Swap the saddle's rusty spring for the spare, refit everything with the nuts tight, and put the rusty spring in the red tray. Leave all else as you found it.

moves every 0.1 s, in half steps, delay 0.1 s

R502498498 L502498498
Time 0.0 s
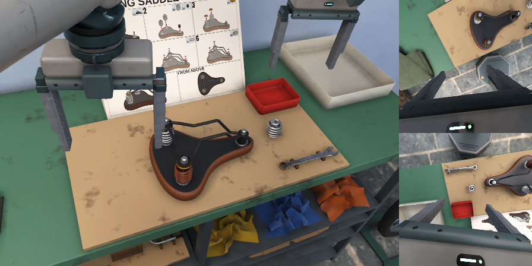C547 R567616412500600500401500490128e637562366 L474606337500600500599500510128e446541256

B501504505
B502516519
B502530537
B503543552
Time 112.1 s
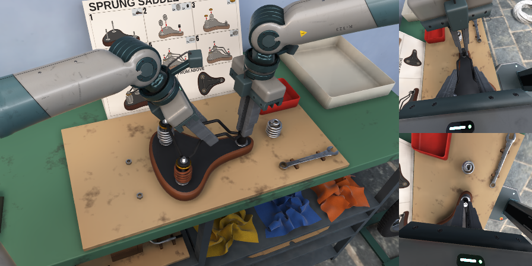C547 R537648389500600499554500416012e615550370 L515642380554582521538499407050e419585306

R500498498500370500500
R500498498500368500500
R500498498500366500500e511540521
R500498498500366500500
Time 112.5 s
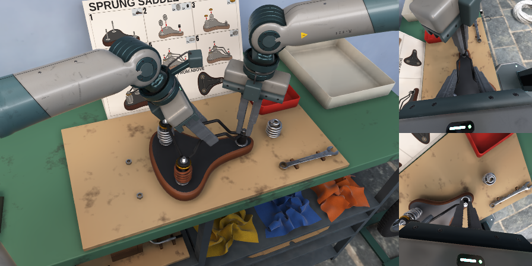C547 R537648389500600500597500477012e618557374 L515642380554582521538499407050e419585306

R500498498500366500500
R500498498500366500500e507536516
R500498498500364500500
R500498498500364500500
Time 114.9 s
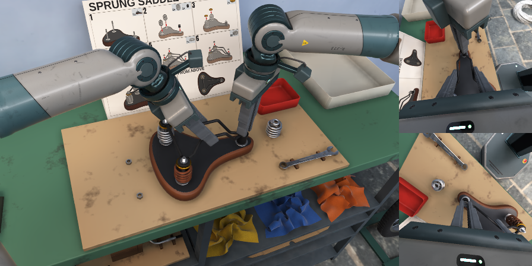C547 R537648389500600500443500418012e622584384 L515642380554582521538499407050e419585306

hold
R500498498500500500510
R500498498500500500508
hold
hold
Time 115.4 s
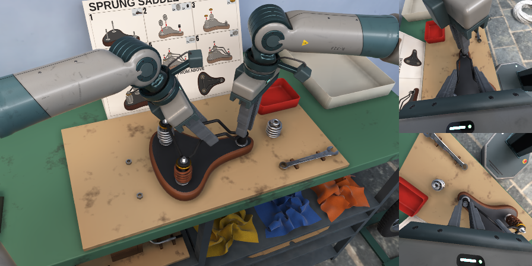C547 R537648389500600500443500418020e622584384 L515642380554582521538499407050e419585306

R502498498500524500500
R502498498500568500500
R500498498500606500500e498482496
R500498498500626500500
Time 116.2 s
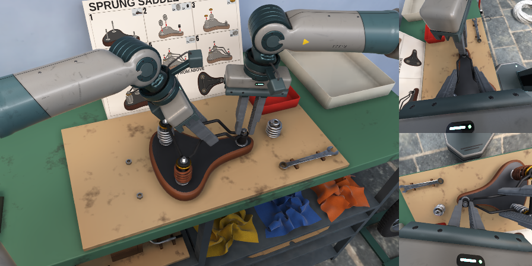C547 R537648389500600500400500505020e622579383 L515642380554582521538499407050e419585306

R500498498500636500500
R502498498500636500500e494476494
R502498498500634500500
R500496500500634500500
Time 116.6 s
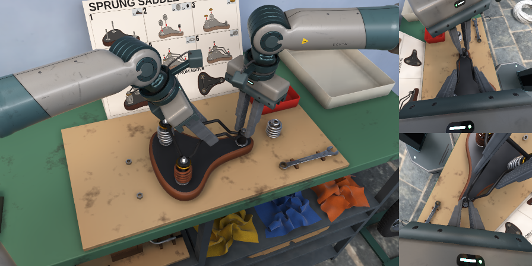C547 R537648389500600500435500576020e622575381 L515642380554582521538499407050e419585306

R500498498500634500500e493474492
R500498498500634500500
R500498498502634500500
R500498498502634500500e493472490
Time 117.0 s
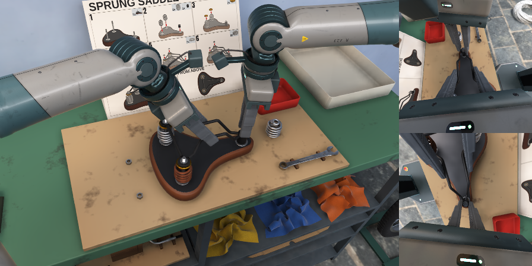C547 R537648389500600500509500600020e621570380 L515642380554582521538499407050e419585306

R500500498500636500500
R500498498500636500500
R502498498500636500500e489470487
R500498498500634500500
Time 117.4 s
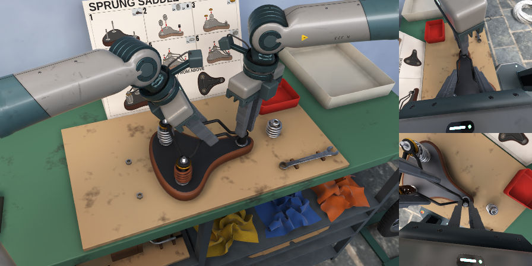C547 R537648389500600500578500562020e620565378 L515642380554582521538499407050e419585306

R502498498502634500500
R500498498500634500500e485464485
R500498498500634500500
R500498498500634500500
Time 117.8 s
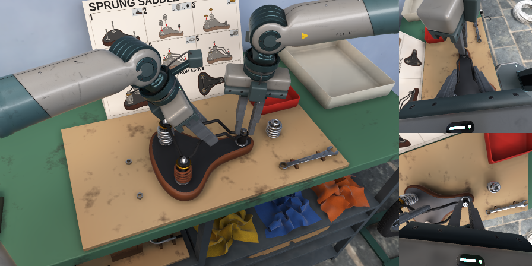C547 R537648389500600500599500487020e619559375 L515642380554582521538499407050e419585306

R500500498500634500500
R500500498500634500500e475462478
R500498498500610500500
R502498498500568498500
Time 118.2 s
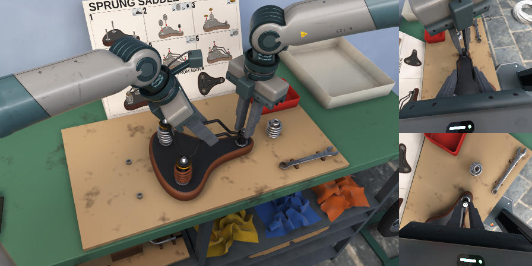C547 R537649389500600499560500420020e616553372 L515642380554582521538499407050e419585306

hold
R500498500500508500500
R500498498500502500480
hold
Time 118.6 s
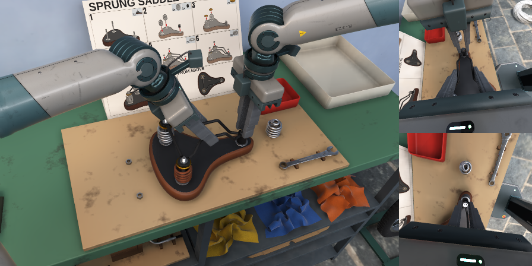C547 R537649389500600499542499409017e614549370 L515642380554582521538499407050e419585306

hold
hold
R500498498500474500500
R500498498500432500500
R500498498500394500500
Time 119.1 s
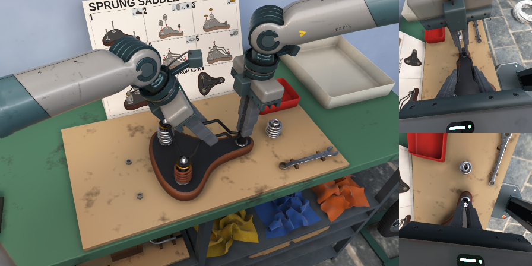C547 R537649389500600500545500410012e614550370 L515642380554582521538499407050e419585306

R500498498500374500500
R500498498500368502500
R500498498500366502500e513540521
R500498498500366502500
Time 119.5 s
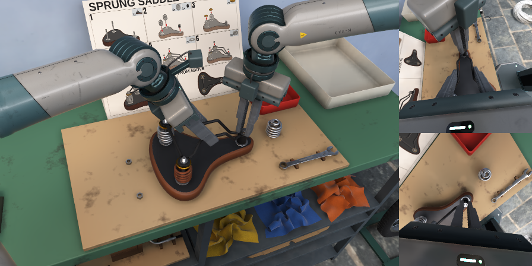C547 R537649389501600500591499459012e617556374 L515642380554582521538499407050e419585306

R500498498500366500500
R500498498500366500500
R500498498500366500500e507538516
R500498498500366500500
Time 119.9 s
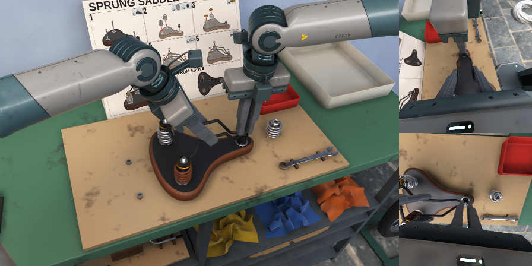C547 R537649389500600500593500537012e619563377 L515642380554582521538499407050e419585306

R500498498500366500500
R500498498500366500500e503534514
R500498498500364500500
R500498498500364500500
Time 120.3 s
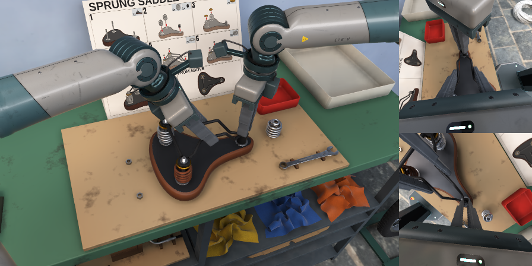C547 R537648389500600500538500592012e621568379 L515642380554582521538499407050e419585306

R500498498500364500500e499530510
R500498498500366500500
R500498498500366500500
R500498498500366500500e497528510
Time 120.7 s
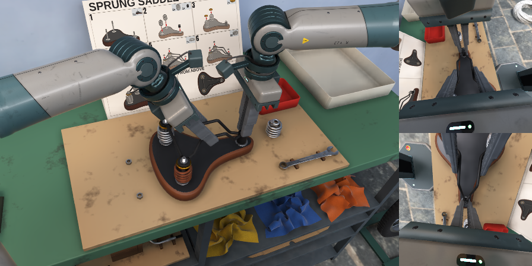C547 R537648389500600500459500591012e622573381 L515642380554582521538499407050e419585306

R500498498500366500500
R500498498500366500500
R500498498500366500500e497526508
R500498498500366500500
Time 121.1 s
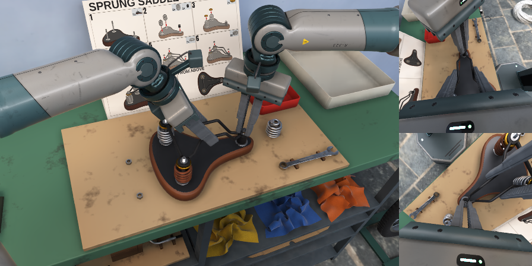C547 R537648389500600500406500534012e622578382 L515642380554582521538499407050e419585306

R500498498500364500500
R500498498500364500500e496520506
R500498498500366500500
R500498498500390500500
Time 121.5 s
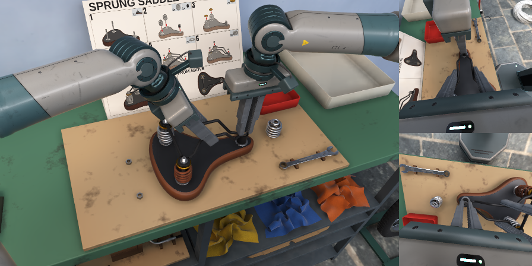C547 R537648389500600500410500456012e622582383 L515642380554582521538499407050e419585306

R500498498500432500500
hold
hold
hold
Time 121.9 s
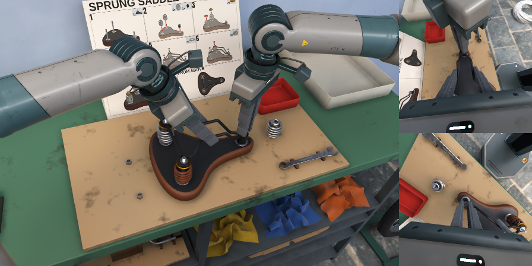C547 R537648389500600500442500419012e622584384 L515642380554582521538499407050e419585306

hold
R500498498500500500510
R500498498500500500508
hold
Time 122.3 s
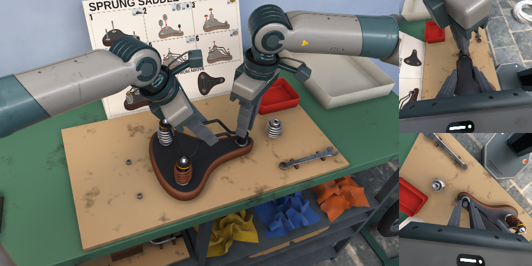C547 R537648389500600500443500418021e622584384 L515642380554582521538499407050e419585306

hold
R500498498500508500500
R500498498500544500500
R500498498500588500500e496488498
R500498498500618500500
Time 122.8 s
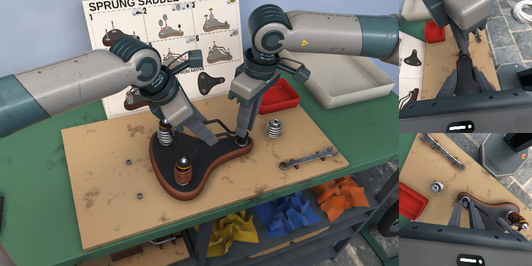C547 R537648389500600500432500427020e622584384 L515642380554582521538499407050e419585306

R500498498500630500500
R502498496500634500500e496476494
R502498498500634500500
R500496498500634500500
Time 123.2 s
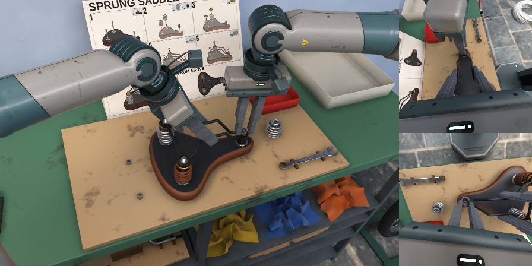C547 R537648389500600500400500495020e622581383 L515642380554582521538499407050e419585306

R500498498500634500500
R500498498500636500500e494476494
R500498498500636500500
R502498498500636500500
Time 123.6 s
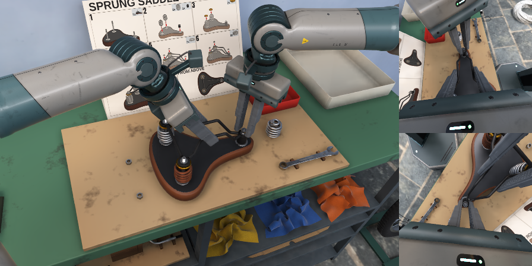C547 R537648389500600500427500569020e622576382 L515642380554582521538499407050e419585306

R500498498500634500500e495474492
R500498498500634500500
R500498498500634500500
R500498498502634500500
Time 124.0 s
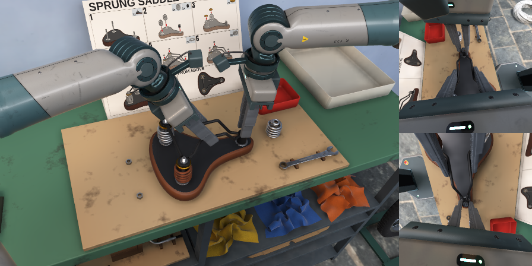C547 R537648389500600500499500600020e621571380 L515642380554582521538499407050e419585306

R500498498502634500500e491470489
R500498498500634500500
R500498498500634500500
R502498498500636500500e489468487
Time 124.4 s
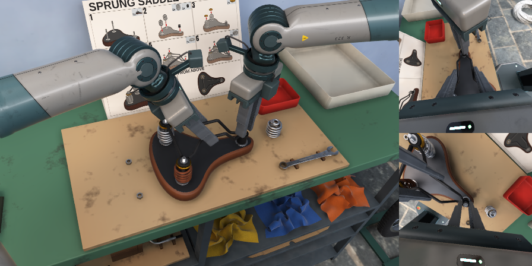C547 R537648389500600500571500570020e620566378 L515642380554582521538499407050e419585306

R500498498500636500500
R500498498500634500500
R500498498500634500500e485464483
R500498498500634500500
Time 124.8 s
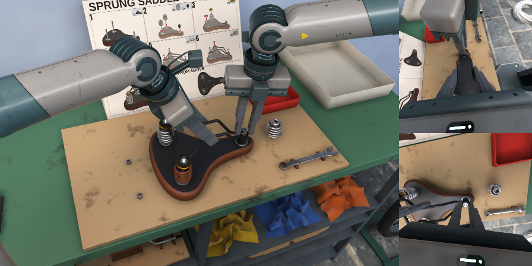C547 R537648389500600499600500497020e619561376 L515642380554582521538499407050e419585306

R502498498500634500500
R502498498500634500500
R502498498500628498500
R500498498500590498500
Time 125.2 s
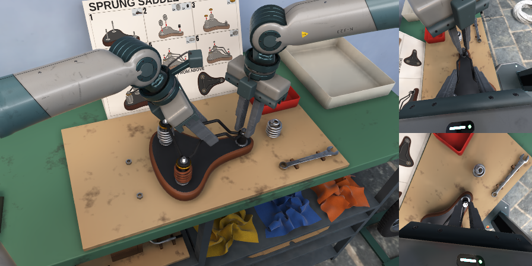C547 R537648389499600500567500426020e617554372 L515642380554582521538499407050e419585306

R500496500500548500500
R500498498
R502498498500504500480
hold
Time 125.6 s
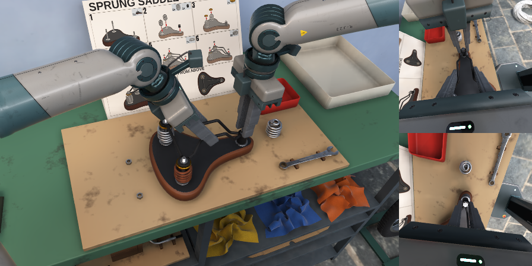C547 R537648389500600499542500409017e615550370 L515642380554582521538499407050e419585306

hold
hold
R500498498500492500500
R500498498500454500500
R500498498500410500500e507528516
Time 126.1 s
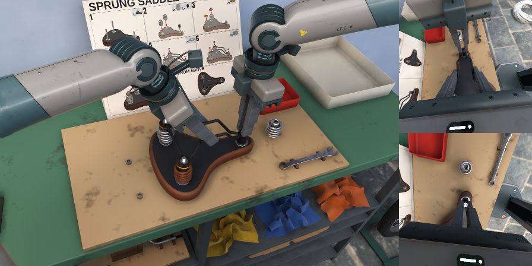C547 R537648389500600500544500410012e615550371 L515642380554582521538499407050e419585306

R500498498500380500500
R500498498500368500500
R500498498500366500500
R500498498500364500500e511540521
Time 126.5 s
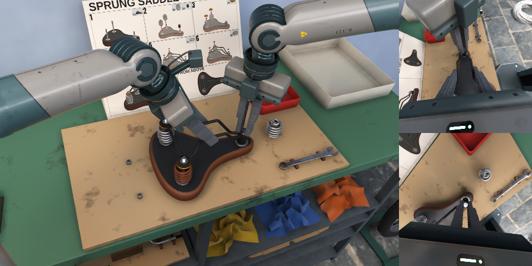C547 R537648389500600500591499459012e617556373 L515642380554582521538499407050e419585306

R500498498500364500500
R500498498500364502500
R500498498500364502500e507538516
R500498498500364500500
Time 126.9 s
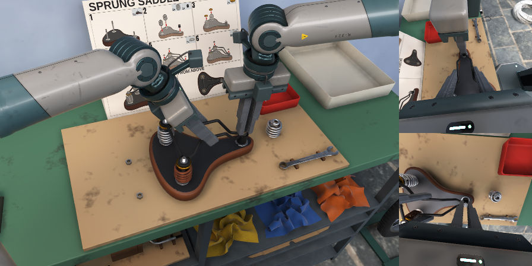C547 R537648389500600500592500538012e619562377 L515642380554582521538499407050e419585306

R500498498500364500500
R500498498500364500500
R500498498500364500500e503532512
R500498498498364500500
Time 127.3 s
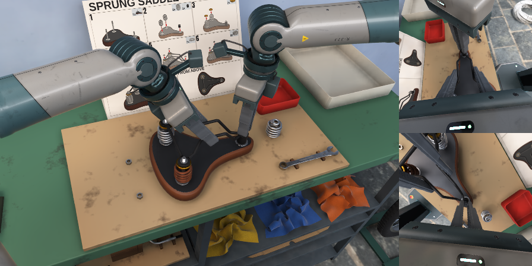C547 R537648389500600500535499594012e621568379 L515642380554582521538499407050e419585306

R500498498498364500500
R500498498500364500500e501530510
R500498498500364500500
R500498498500364500500
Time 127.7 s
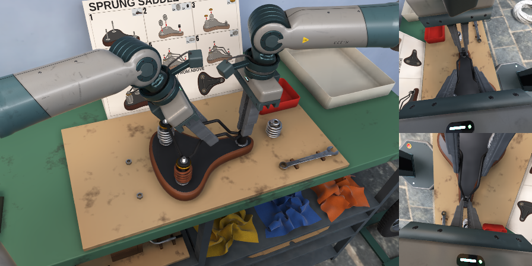C547 R537648389500600500456500590012e622573381 L515642380554582521538499407050e419585306

R500498498500364500500e499530510
R500498498500364500500
R500498498500362500500e497524508
R500498498500362500500
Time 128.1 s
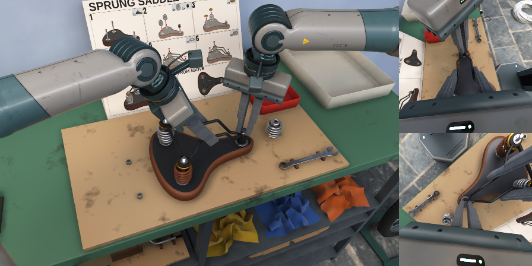C547 R537648389500600500405500530012e622578382 L515642380554582521538499407050e419585306

R500498498500364500500
R500498498500364500500e496522506
R500498498500364500500
R500498498500364500500
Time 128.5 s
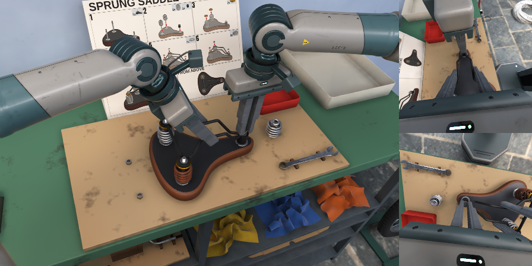C547 R537648389500600500413500451012e623582383 L515642380554582521538499407050e419585306

R500498498500364500500e494520506
R500496498500372500500
R500488498502408500500
R500482496
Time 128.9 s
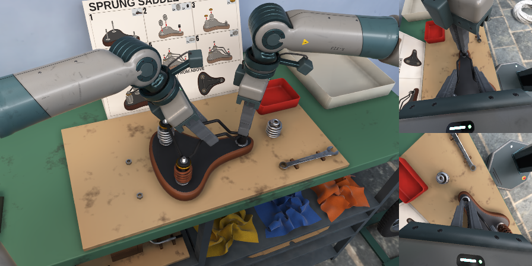C547 R537648389500600499473499404012e622585384 L515642380554582521538499407050e419585306

R500478496
R500478498
R500484498
hold
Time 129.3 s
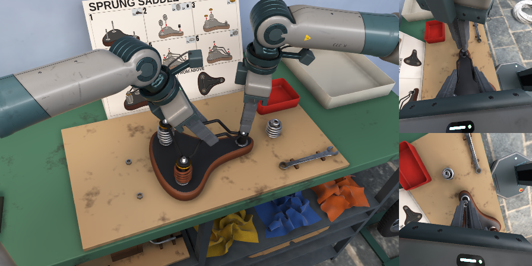C547 R537644389499600500486500401012e622584384 L515642380554582521538499407050e419585306

hold
hold
R510498493500520500500
R521498485500542500500
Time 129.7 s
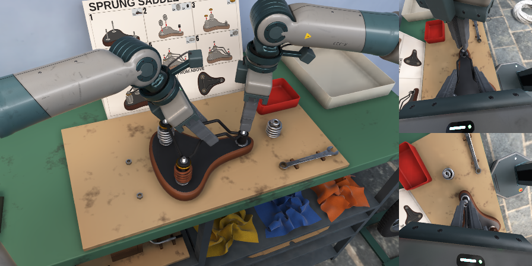C547 R537644389500600500485500401012e622584384 L515642380554582521538499407050e419585306

R538498474500574500500e535490492
R548500467500598500500e543486489
R554504465498614500500e551482485
R552510465498620500500 L500498498
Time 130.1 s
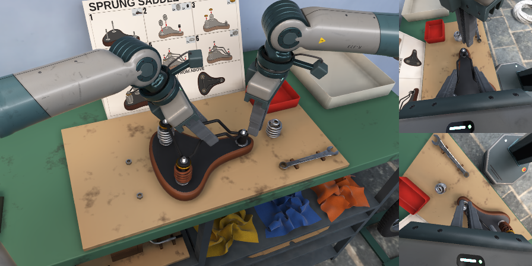C547 R544644385500600501444500417012e628582382 L515642380554582521538499407050e419585306

R544518471498622500500 L500486498
R536528476498622500500 L500472498
R525540484498624500500e520504495 L500458498
R517548487500622500500e508506499 L502452498
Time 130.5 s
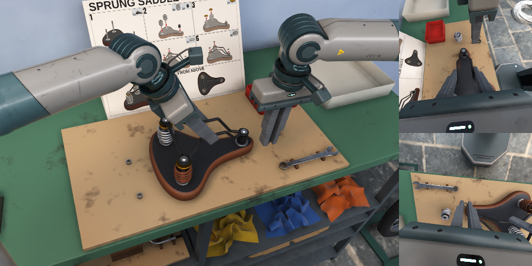C547 R551648380500600500403500476012e635581380 L515639380553582521538499407050e419585306

R508554493500616500500e500510502 L502454496
R502558494500606500500e496518506 L500460496
R500558498500588500500e495522508 L498474498
R500554498500564500500e493522508
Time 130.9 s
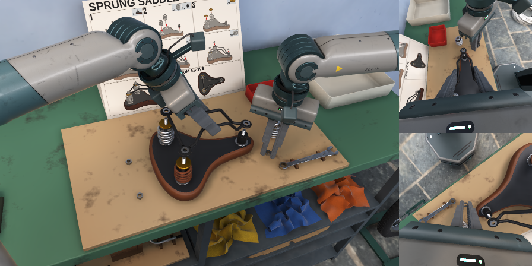C547 R552659379500600500412500548012e637583380 L516632380553582521538499407050e420580305

R500546498500538500500e498518506 L500494498
R500534496e496518506
R500518496
hold
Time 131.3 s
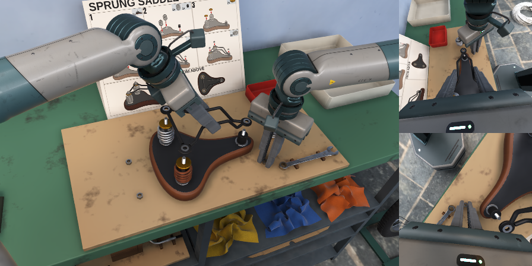C547 R552665379500600500421500562012e636585381 L516632380553582521538499407050e420580305

R500502498
hold
hold
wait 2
R500498498502500500510
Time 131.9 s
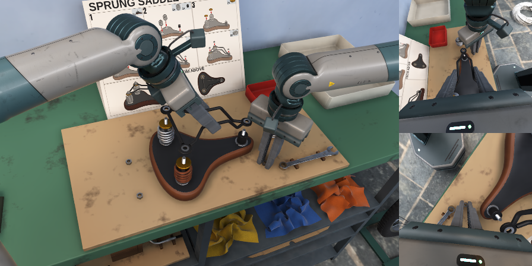C547 R552666379500600500421500562012e636586381 L516632380553582521538499407050e420580305

R500498498502500500508
hold
hold
hold
hold
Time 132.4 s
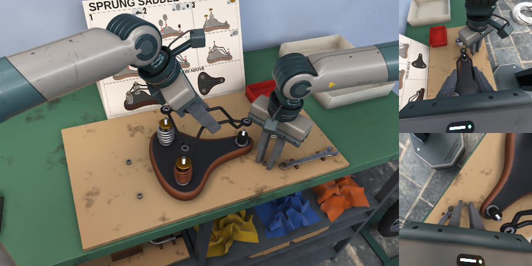C547 R552666379500600500421500562020e636586381 L516632380553582521538499407050e420580305

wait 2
R500488498500508500500 L488498493
R500468498500522500500 L467498488
R500436498500544500500 L441498480
R498404496500566500500 L418496473e455514449
R494384496500582500500e497430480 L402496468
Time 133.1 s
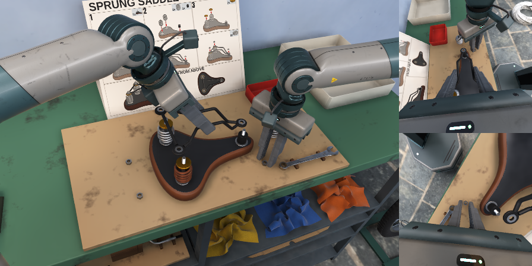C547 R553662379500600500429500570020e637583380 L511632379553582521538499407050e417581302

R489376491500594500500e487420477 L396496465
R467390484500602500500e465418480 L394498465
R438416470500608500500e433424486 L396498465
R408448460500606500538e404432492 L398498467
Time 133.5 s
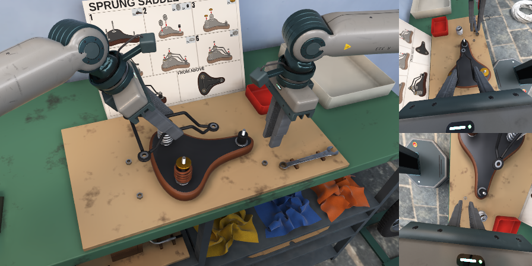C547 R550642378500600500475500597020e635570377 L494631374554582521538499407050e408584291

R391474451500602500500e384442495 L402498468
R385488449500596500500e376450492 L410498472
R385496449500592500500e373456486 L423498475
R385498449500590502500 L443498480
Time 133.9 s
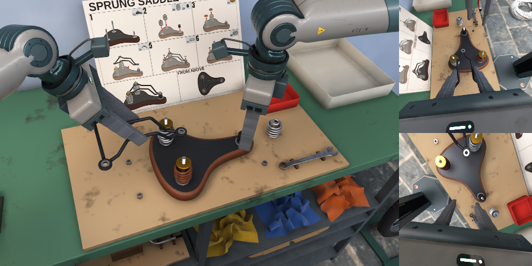C547 R533635371501600500535500594058e617559375 L476632369554582521538499407050e401587279

R387498449500588502500 L461498485
R397500453502582502500 L477498490
R412498460502572502500
R432498468500556502500 L498496498
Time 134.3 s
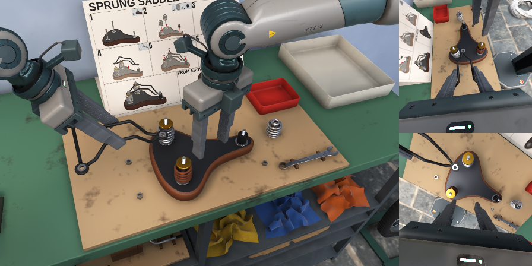C547 R513635363501600500578500563058e596552371 L468632366554582521538499407050e398589274

R453498477500540502500 L502496498
R473498486500524502500
R486498493
hold
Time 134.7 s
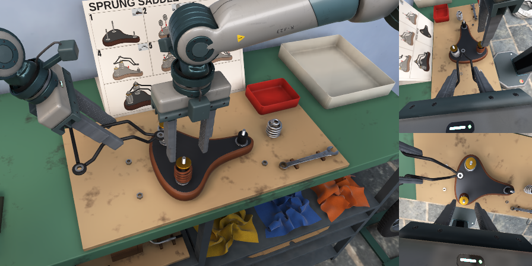C547 R503635359501600500592500539058e586549367 L467632366554582521538499407050e398589274

hold
R502498498500500500500
hold
hold
hold
